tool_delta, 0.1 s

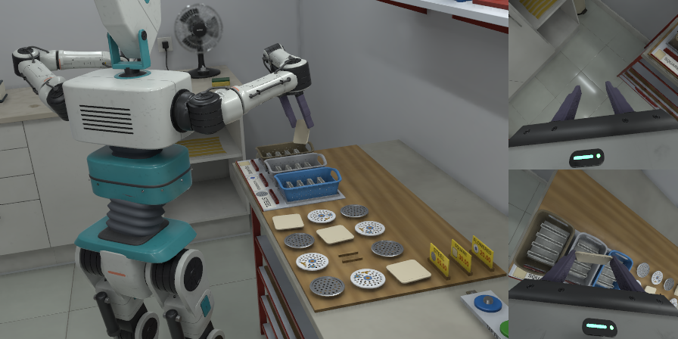R 123 644 1957, 31 95 -6, 51 -22 -83, 85. L -439 625 2113, 18 91 38, 90 0 -44, 60. Base. Camera 1665, -3 38 92, 100 7 0

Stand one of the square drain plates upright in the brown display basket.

R531447492503514517487 L500500500500500500500 B500500500
